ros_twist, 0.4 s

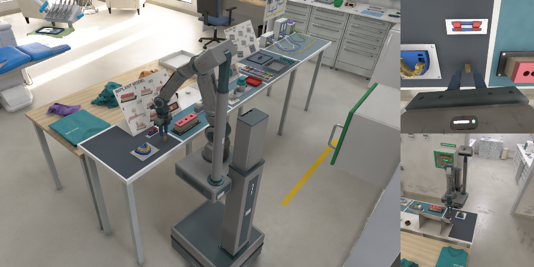R 379 118 59, -1 0 -100, 17 -99 0, 28. Base. Camera -816 1036 1179, 56 -57 -60, -70 -71 3

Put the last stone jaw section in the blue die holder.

twist: {linear: {x: -0.001, y: 0.000, z: -0.048}, angular: {x: 0.00, y: 0.00, z: 0.02}}
gripper: {position: 0.028}
cmd_vel: {linear: {x: 0.000, y: 0.000}, angular: {z: 0.000}}
